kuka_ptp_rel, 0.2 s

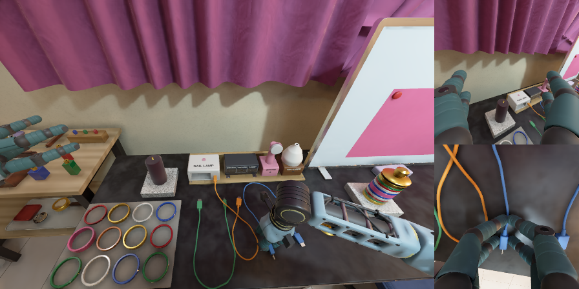R joints 47 51 -68 132 61 -95 144, 333 -144 16, 2 2 -100, 33 -94 -1, 0, tips 19 -5 132, 19 8 132, -19 9 131, -19 -19 132. L joints -15 32 64 142 -80 68 -99, 384 341 359, 88 -48 -7, -46 -87 16, 112, tips 19 66 131, 19 -66 131, -19 -66 131, -19 66 131. Torso joints 549. Base. Camera 135 5 558, 75 3 -66, 4 -100 0

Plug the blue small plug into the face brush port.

R: SET_index({index_x 0.0, index_y -1.2, index_z 0.4})
R: SET_middle({middle_x 0.0, middle_y 3.8, middle_z -0.3})
